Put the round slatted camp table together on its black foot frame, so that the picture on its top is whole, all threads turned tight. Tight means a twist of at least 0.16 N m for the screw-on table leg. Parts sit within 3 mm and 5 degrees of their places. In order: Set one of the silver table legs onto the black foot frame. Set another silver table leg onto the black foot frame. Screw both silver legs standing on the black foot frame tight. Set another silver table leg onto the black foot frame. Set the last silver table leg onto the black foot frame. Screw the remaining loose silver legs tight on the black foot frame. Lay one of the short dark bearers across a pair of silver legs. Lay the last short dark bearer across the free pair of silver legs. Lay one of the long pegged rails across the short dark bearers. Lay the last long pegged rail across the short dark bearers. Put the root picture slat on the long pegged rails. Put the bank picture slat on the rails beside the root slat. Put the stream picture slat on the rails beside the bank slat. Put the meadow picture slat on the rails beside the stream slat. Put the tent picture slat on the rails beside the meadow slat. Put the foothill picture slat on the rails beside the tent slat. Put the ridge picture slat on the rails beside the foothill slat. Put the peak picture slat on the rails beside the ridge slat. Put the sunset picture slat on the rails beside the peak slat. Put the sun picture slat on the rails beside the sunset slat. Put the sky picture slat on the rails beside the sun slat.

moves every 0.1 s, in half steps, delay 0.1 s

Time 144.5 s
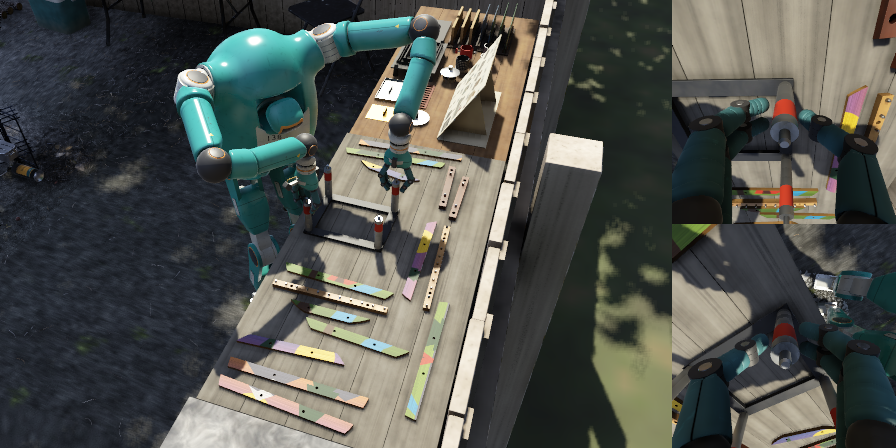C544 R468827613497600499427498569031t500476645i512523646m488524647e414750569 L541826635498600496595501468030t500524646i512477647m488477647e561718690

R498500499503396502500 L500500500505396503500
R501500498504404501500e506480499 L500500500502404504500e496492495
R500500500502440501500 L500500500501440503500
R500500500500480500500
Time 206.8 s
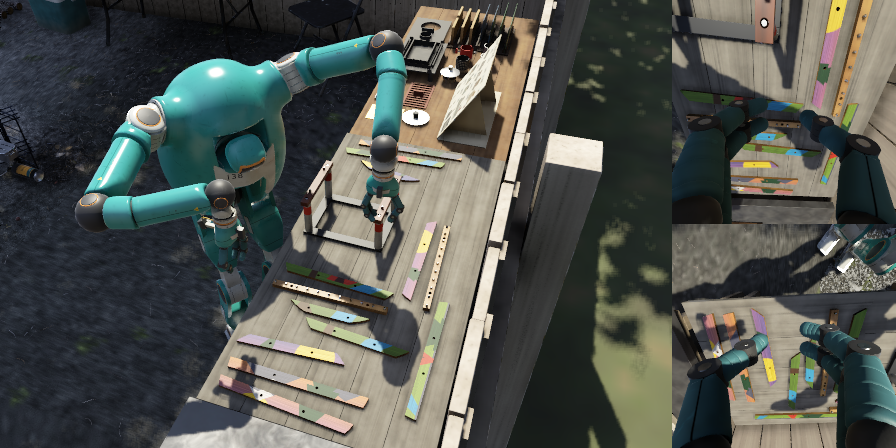C544 R424798525500600500532500595032t500475645i512524646m488524646e351746518 L525797567500600500596500470033t500525645i512476647m488476647e529703633

hold
hold
hold
hold
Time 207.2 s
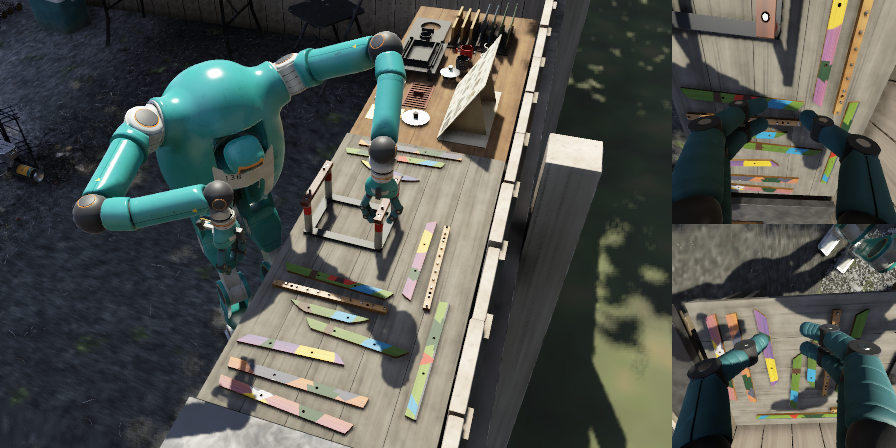C544 R424798525500600500532500595032t500475645i512524646m488524646e351746517 L525797567500600499596500470033t500525645i512476647m488476647e528703632

hold
hold
hold
R519516507 L522516510
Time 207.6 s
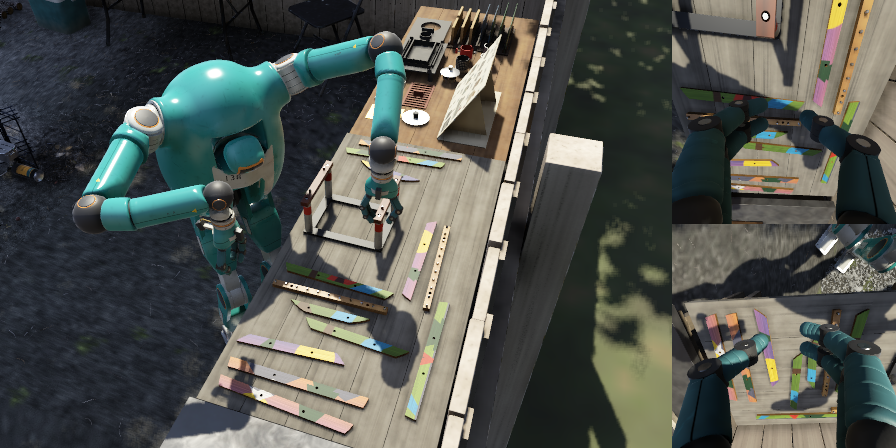C544 R424798525500600500532500595032t500475645i512524646m488524646e351746517 L525797567500600499596500470033t500525645i512476647m488476647e528703632

R538534515 L547536519
R557548522 L573554528e530546524
R573556528 L587564535500498500500e534556529
R580566530500498500500 L592574538
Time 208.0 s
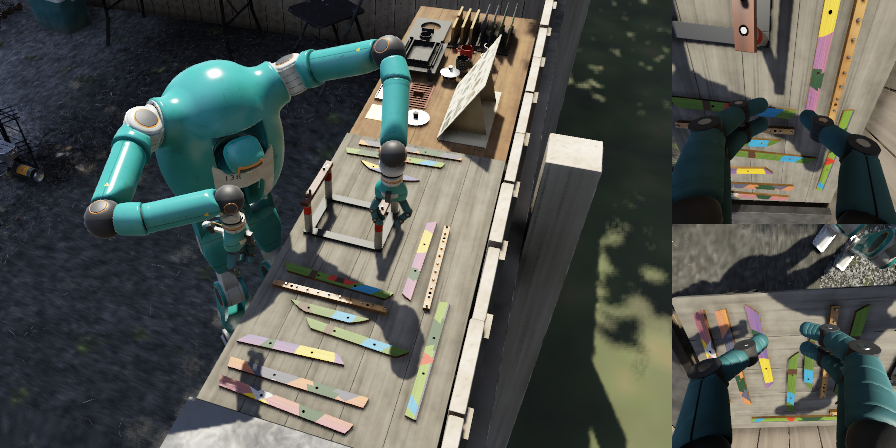C544 R431804527500600500532500595032t500475645i512524646m488524646e358750517 L534804570500600500596500470033t500525645i512475647m488476647e532709635

R580568530 L588578537
R579566532498498499500 L584582532
R583570534 L579592532500498500500
R584570532 L573592530
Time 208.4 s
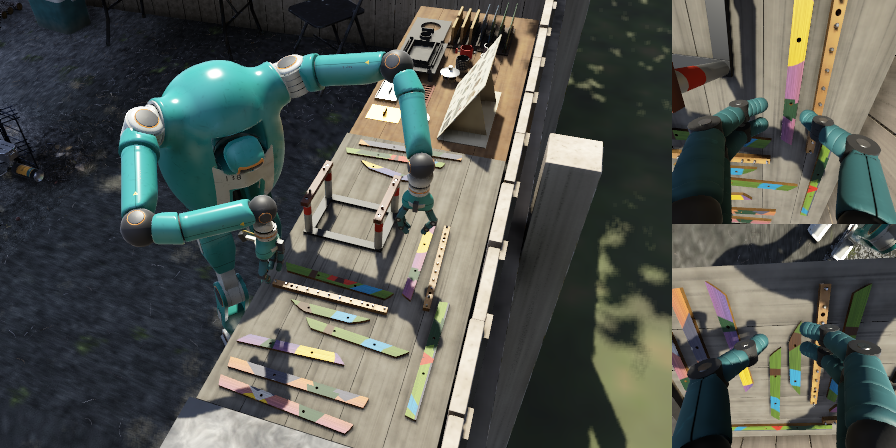C544 R449819534499600500531500595032t500475645i512524646m488524646e377760520 L554821579500600500596500471033t500525645i512475647m488476647e537722639

R580568530 L566586526
R574564529 L546570518
R564562527499498497500 L524554511
R543552518 L509528504
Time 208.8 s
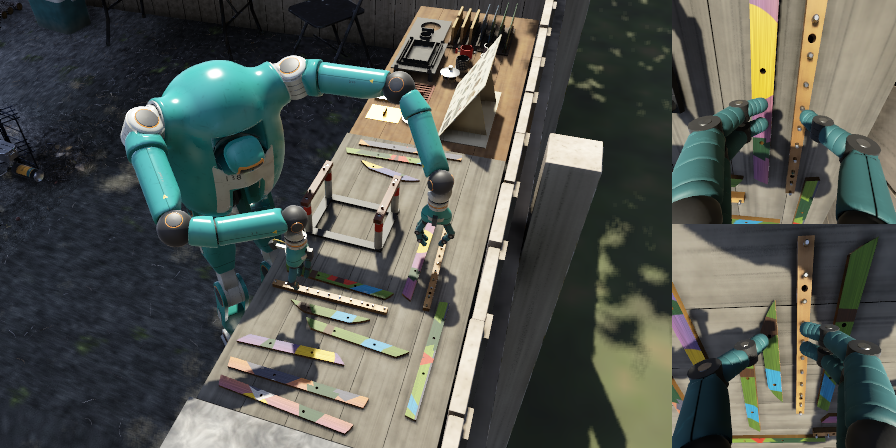C544 R467835541499600500531500595032t500475645i512524646m488524646e395768528 L568840585500600500596501472033t500525645i512475647m488476647e539738637

R522542510
R509522501
R502508501
hold
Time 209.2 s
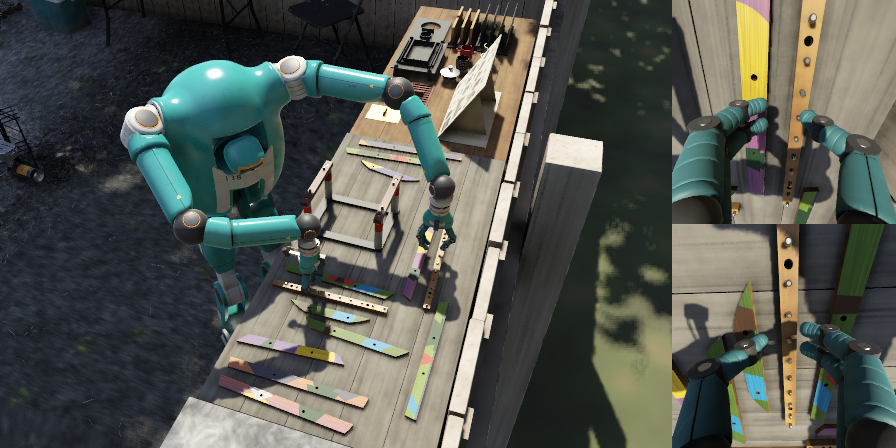C544 R473844544500600500530500595032t500475645i512524646m488524646e401773533 L569843585500600500596500472033t500525645i512475647m488476647e539740636

hold
R500508504t500502500i500498500m500498500 L513506499t500498500i500503500m500502500
R497518508499502502500t500506499i500496499m500496499 L524512496t500495499i500505499m500504499
R496526509499504502500t500502500i500498500m500498500 L521522497t500498500i500502500m500502500
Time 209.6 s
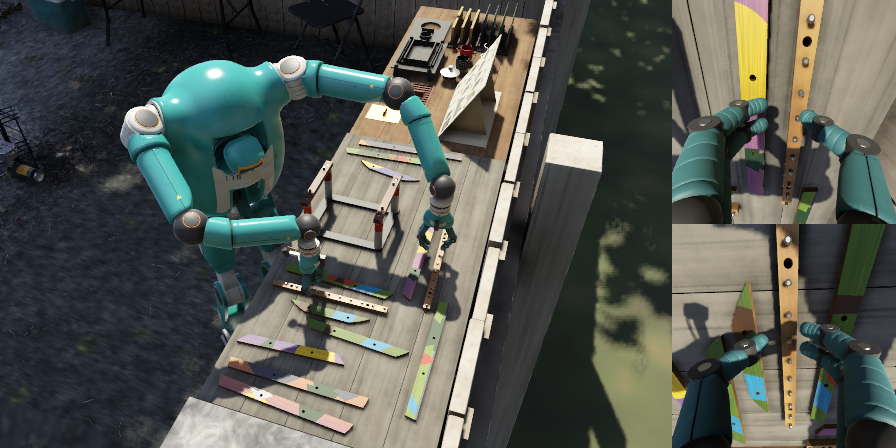C544 R473844544500600500530500595032t500475645i512524646m488524646e401773534 L570844585500600500596500472032t500525645i512476647m488476647e539741636

R498526506t500507498i500495499m500494499 L519526496t500494499i500505499m500505499
R501522503t500498501i500500501m500500501 L511526498t500501501i500499500m500500501
R500518500t500498501i500501501 L503522499
L500512500
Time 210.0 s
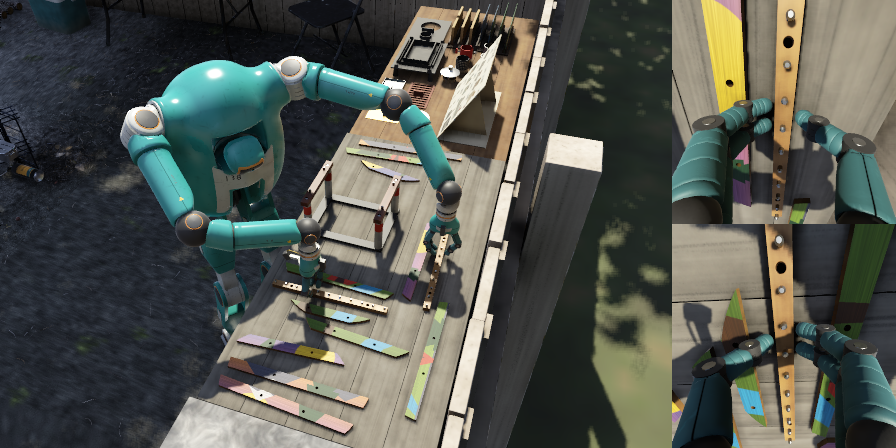C544 R473850546500600500532500595022t500480644i512520646m488520646e402776535 L574849584500600500596500472023t500520645i512480646m488480646e537748633

Lm500499500
Rm500501500 L500500500
R500500500
Rt500504500i500496500m500495500 Lt500495500i500504500m500505500
R500502500t500505500i500495500 Li500505500
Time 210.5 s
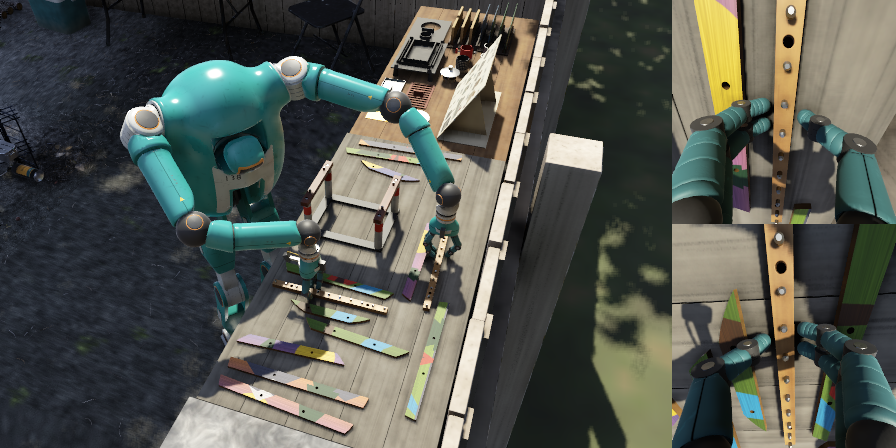C544 R473851546500600500532500595027t500477645i512522647m488522647e402777536 L574851584500600500596500472028t500523646i512478646m488478647e537750633

Rt500505500i500495500m500494500 L500502500t500495500m500505500
Rt500505500i500495500m500494500 Lt500495500i500505500m500506500
Rt500502500i500495500m500494500 Lt500497500i500505500m500503500
Ri500499499m500498499 Lt500500499i500502500m500501500
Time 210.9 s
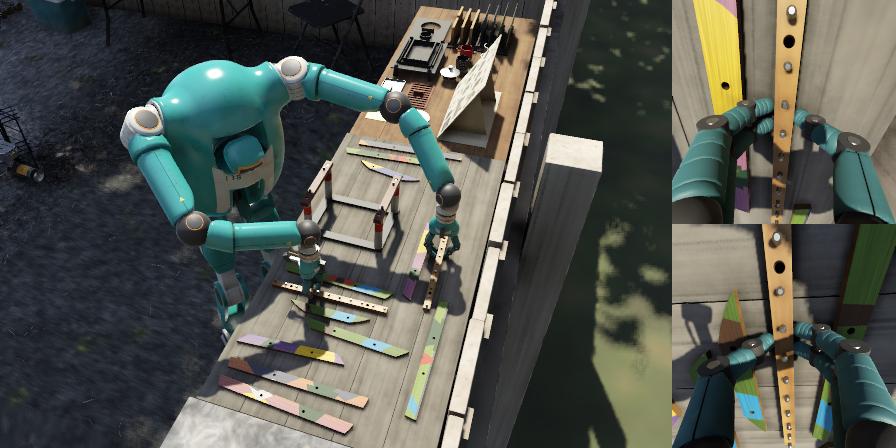C544 R473851546500600500532500595017t500482646i512516647m488516648e402777536 L574851584500600500596500472017t500518646i512483647m488483647e537750633

Rt500514494i500491496m500490495 Lt500487495i500508497m500510496
R500498500t500526487i500482492m500481491 L500498500t500475487i500517492m500519491
R499474502t500533480i500476488m500475487 L500474500t500467481i500524488m500526487
R496442502500502500500t500531482m500475488e493468481 L496446500
R482416510500514500500i500475488m500474487e482458472 L482420498500496500500
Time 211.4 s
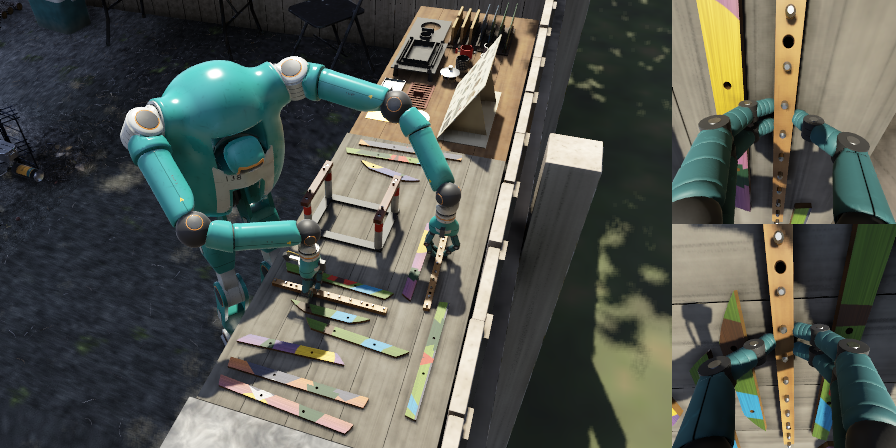C544 R473849546499600500532500595014t500484645i512515646m488515646e401776535 L574849584500600500596500472014t500515645i512485646m488485646e538748633

R465402521500528500500 L465406499502490501500
R450400530500546500500 L449402498500482500500t500470483e502408527
R441402533503560499500 L437404498500474500500e496410528
R434404536503566499500 L433404497502470501500e492418528
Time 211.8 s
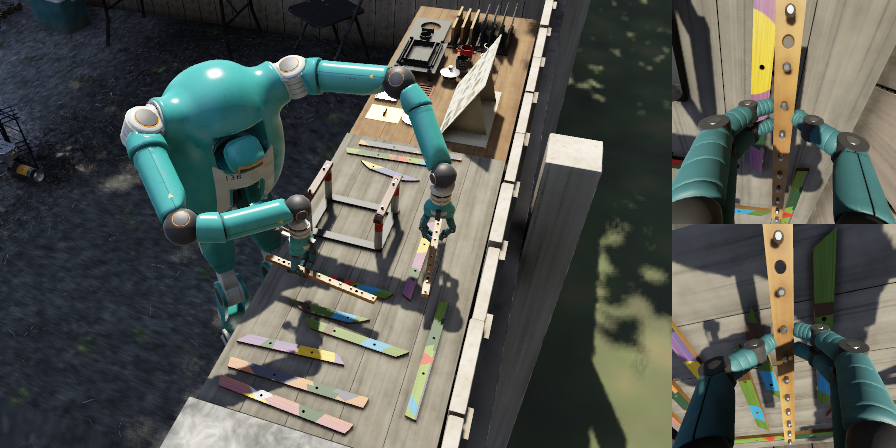C544 R466829550500600499551501586013t500485644i512515646m488515646e395768528 L567829584501600500598499480013t500515645i512485646m488485646e539730639

R434406536502566501500e467462474 L431408496502468501500e492432528
R438408534501564503500e474438474 L425410495499466502500e493446533
R442414531502558501500e477424476 L419418496499464502500e490454530
R454434527502542501500e483440482 L415438495502462501500
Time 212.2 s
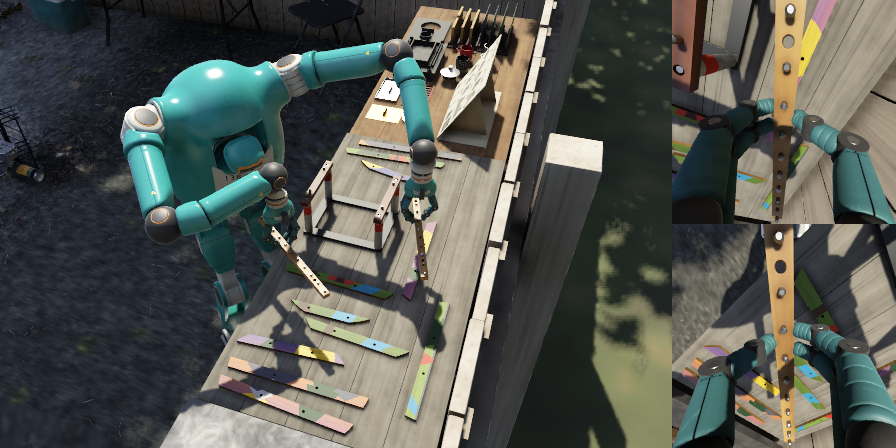C544 R452808557500600500586500552013t500485644i512515646m488515646e388759522 L551809583500600500600500504013t500515645i512485646m488485646e537714646

R468454517502524501500 L413456494502462501500
R484476506501510503500 L429472495500472500500
R496492502 L450482496500484500500
R501500503500500500500 L472492499501492503500
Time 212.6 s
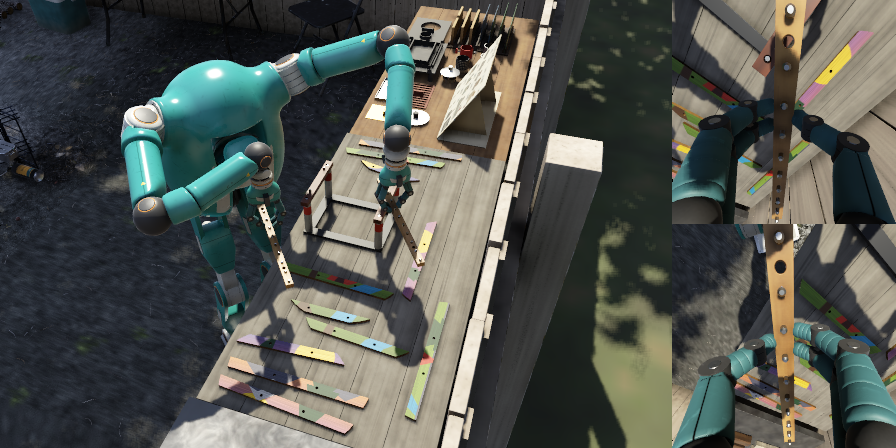C544 R444797561500600500595500532013t500485644i512515646m488515646e384750520 L533798582501600500596499529013t500515645i512485646m488485646e534706648

R502500501
hold
hold
hold
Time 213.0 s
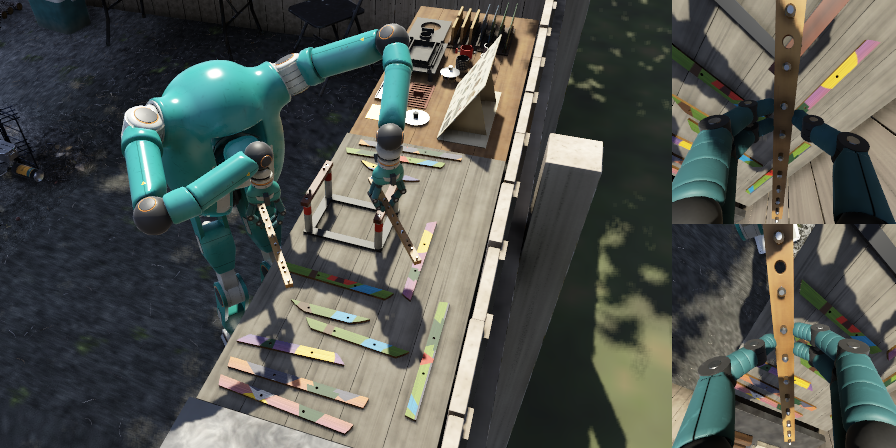C544 R444797562500600500595500532013t500485644i512515646m488515646e385750520 L530797581500600500595500532013t500515645i512485646m488485646e534705648

B500500505
B500500514
B500500525
B499499535
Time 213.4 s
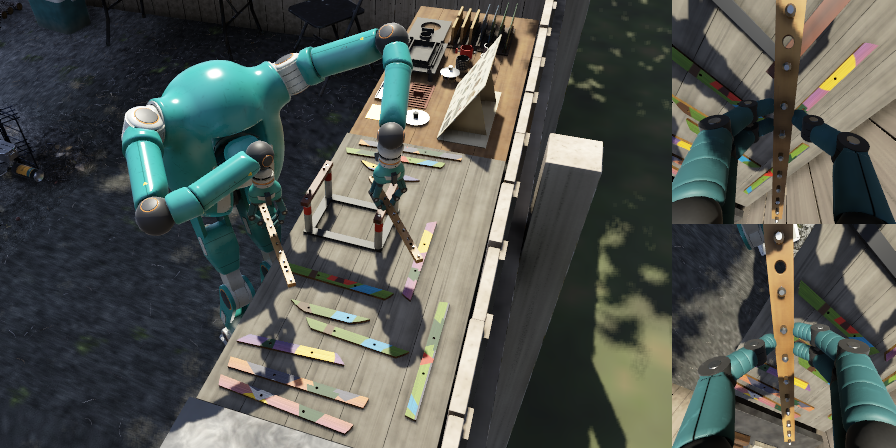C544 R446797562500600500594500534013t500485644i512515646m488515646e387750519 L531797584499600500594500534013t500515645i512485646m488485646e534705650

B499499544
B499499552
B500499560
B500499566
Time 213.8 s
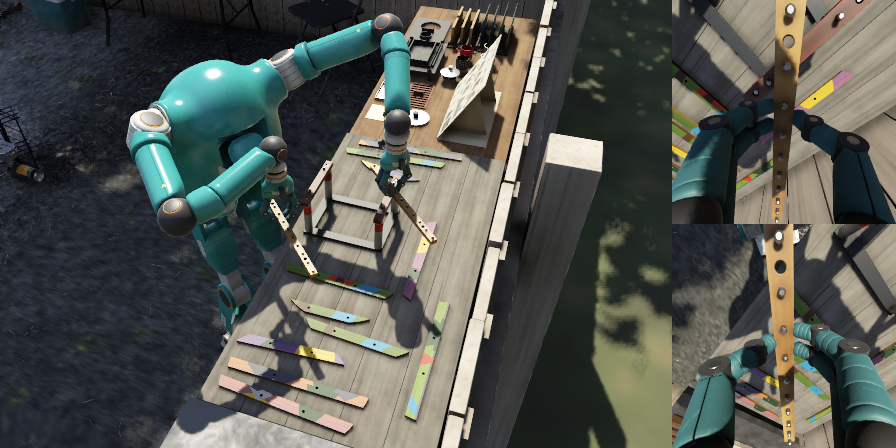C544 R455797568500600500589500546013t500485644i512515646m488515646e402750518 L536797601499600500589500546013t500515645i512485646m488485646e530705667

B499499570
B499499574
B499499577
B499499579
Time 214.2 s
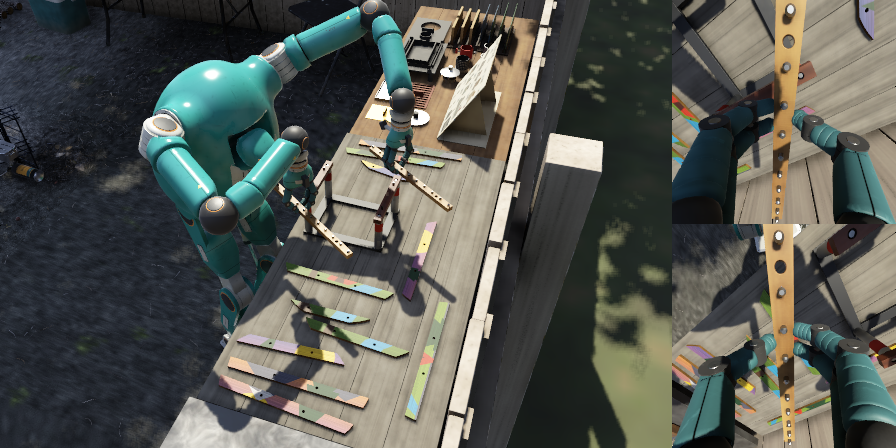C544 R468797580500600500577500564013t500485644i512515646m488515646e427750520 L541797629499600500577501564013t500515645i512485646m488485646e521705693

B499499579
L500500500 B499498577
Li500525488m500526487 B499498574
B500499569
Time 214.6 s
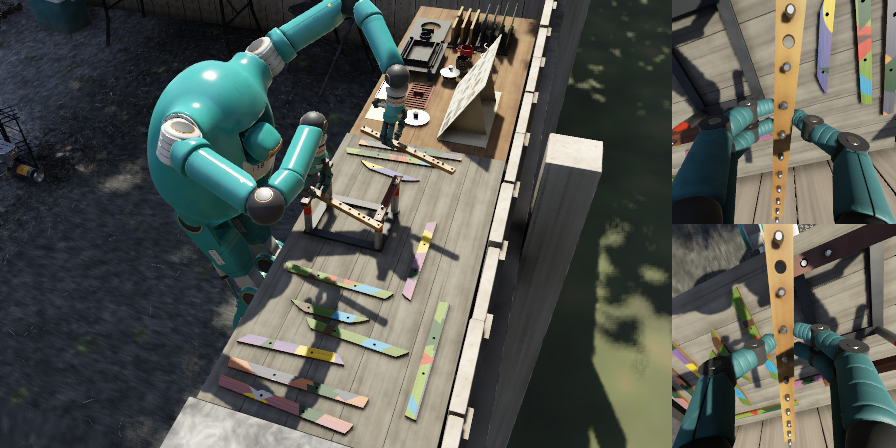C544 R480797597500600500559500581013t500485644i512515646m488515646e455750528 L538797662499600500559501581013t500515645i512485646m488485646e504705718

B500499563
B499499557
B499499550
B500500542
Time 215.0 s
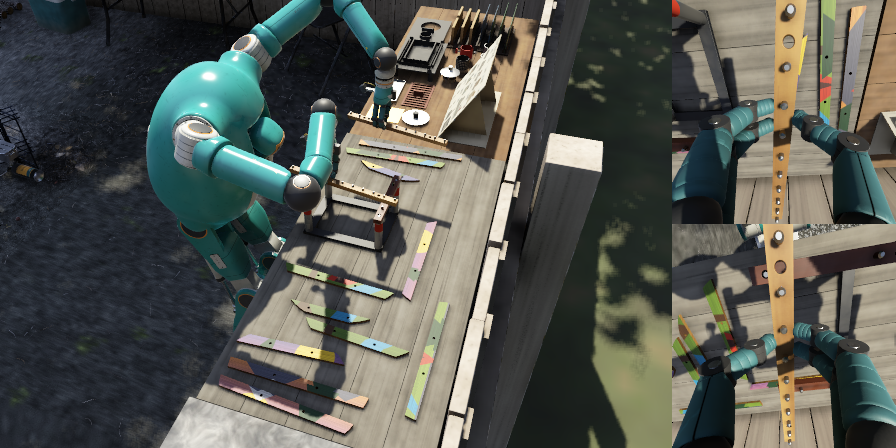C544 R486797612500600500542500591013t500485644i512515646m488515646e475750540 L531797687499600499542501591013t500515645i512485646m488485646e485705736

B500500532
B500500522
B500499512
hold
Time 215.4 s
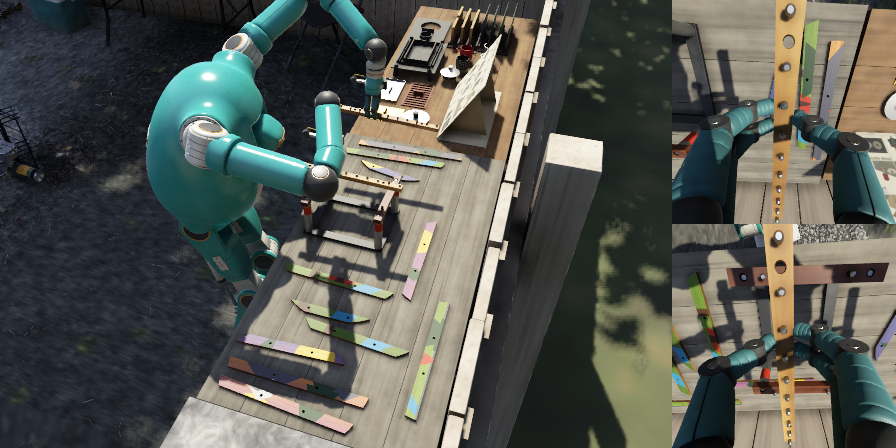C544 R488797620500600500532500595013t500485644i512515646m488515646e485750548 L524797700500600499532501595013t500515645i512485646m488485646e474705744

hold
hold
hold
hold
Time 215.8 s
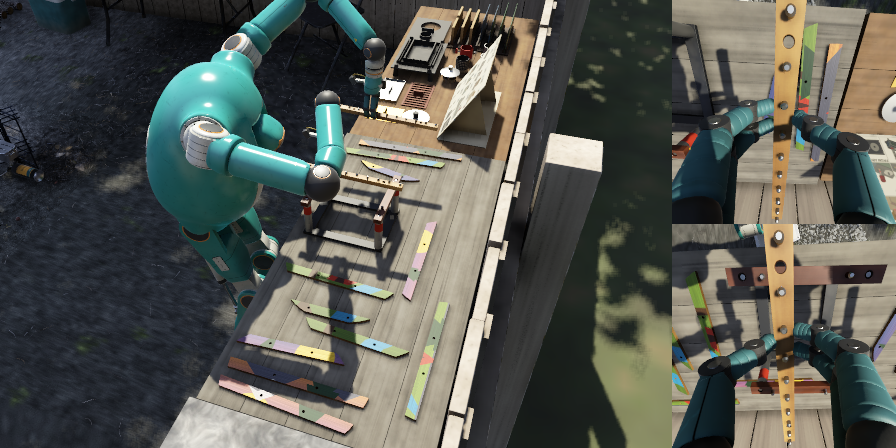C544 R488797621500600500532500595013t500485644i512515646m488515646e485750548 L524797701500600500532501595013t500515645i512485646m488485646e474705744

hold
R502524494500502500500
R503546490
R503552492500504500500
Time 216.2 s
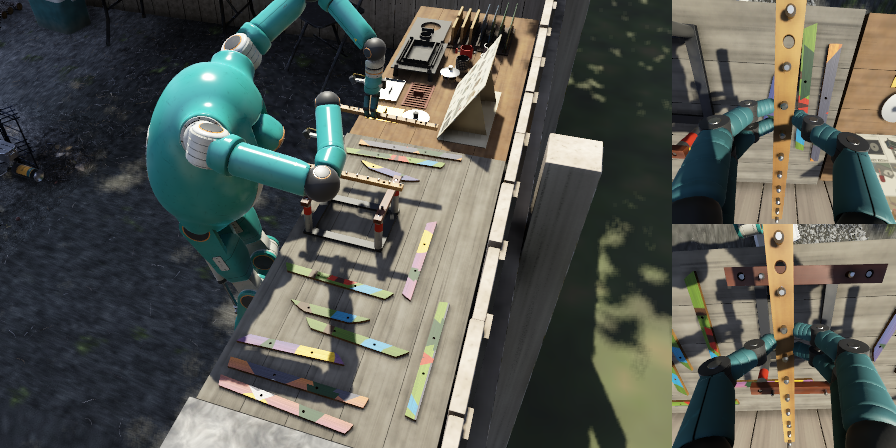C544 R488799620500600500532500595013t500485644i512515646m488515646e485751547 L524797701500600500532500595013t500515645i512485646m488485646e474705744

R502544496
R500526500
R500508500
hold
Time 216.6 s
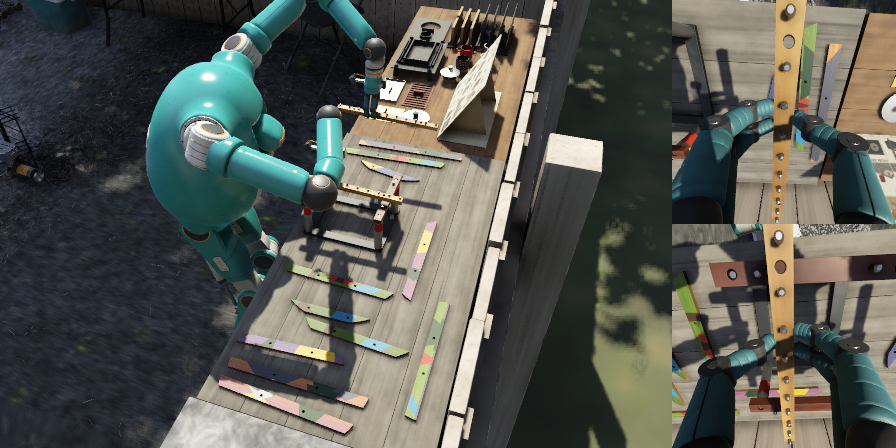C544 R488808619500600500534500594013t500485644i512515646m488515646e483756546 L524797701499600500532500595013t500515645i512485646m488485646e474705744

hold
R497502488502502498500t500529484m500473487
R494506476502502496500
R492508471502500496500
